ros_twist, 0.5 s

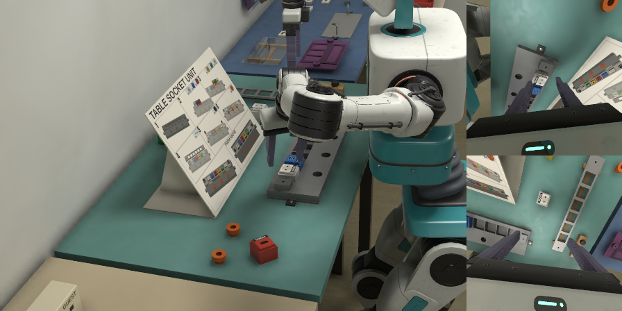R 350 -329 177, 0 0 -100, 0 -100 0, 128. L 339 90 99, 13 -34 -93, 93 36 0, 62. Base. Camera 171 1582 965, 17 -85 -49, -99 -16 -7

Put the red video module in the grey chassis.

right_twist: {linear: {x: 0.000, y: 0.000, z: 0.000}, angular: {x: 0.00, y: 0.00, z: 0.00}}
right_gripper: {position: 0.128}
left_twist: {linear: {x: 0.024, y: 0.241, z: 0.000}, angular: {x: 0.23, y: 0.24, z: 1.62}}
left_gripper: {position: 0.066}
cmd_vel: {linear: {x: 0.000, y: 0.000}, angular: {z: 0.000}}
